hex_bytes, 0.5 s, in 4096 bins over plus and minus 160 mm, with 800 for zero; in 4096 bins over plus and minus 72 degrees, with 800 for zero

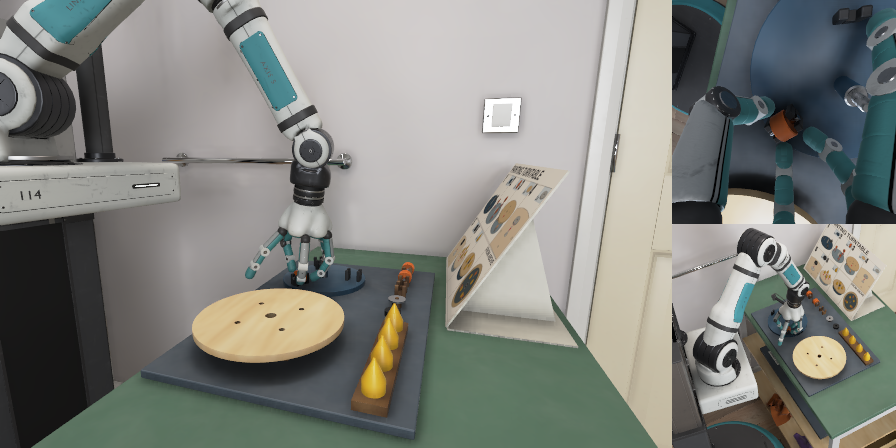R -72 239 710, -12 98 13, 66 18 -73, 39, tips 0 -28 146, 98 -32 140, 16 23 146, -16 23 146, -98 -32 140. Base. Camera 288, 0 19 98, 100 0 0

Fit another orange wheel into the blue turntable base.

9B78BC5837C57FC75EBDC8008008008737DC7A880080080080080080078D7DC7A8800800800
